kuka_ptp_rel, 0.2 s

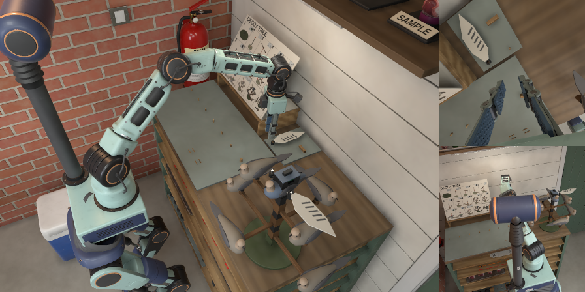R joints -21 47 -35 66 26 74 4, 642 19 160, 0 0 -100, -29 -96 0, 32. Torso joints 327. Base. Camera 35 -785 1092, 30 63 -72, 90 -43 0

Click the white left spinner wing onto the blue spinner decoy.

PTP_REL {A1 1.22, A2 5.77, A3 2.95, A4 -6.31, A5 0.34, A6 -0.56, A7 -2.75}
